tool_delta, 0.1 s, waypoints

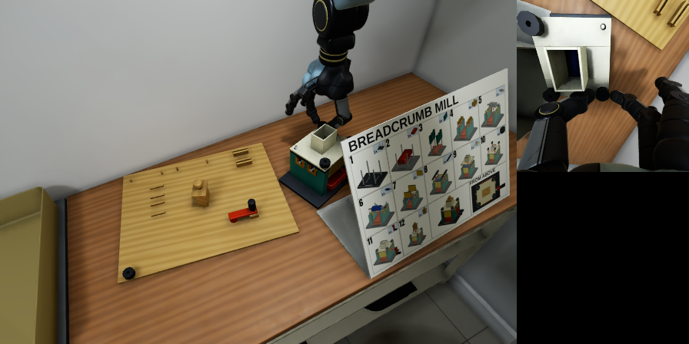R 132 507 627, -3 100 4, -65 -5 76, 25, tips 0 -26 175, 30 97 175, 0 23 177, -30 96 175. Base. Camera 653, -6 74 67, 100 8 0

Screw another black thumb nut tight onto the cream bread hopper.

R499501501500501490501t500500500i500510495m500500500r500511495 B500500500
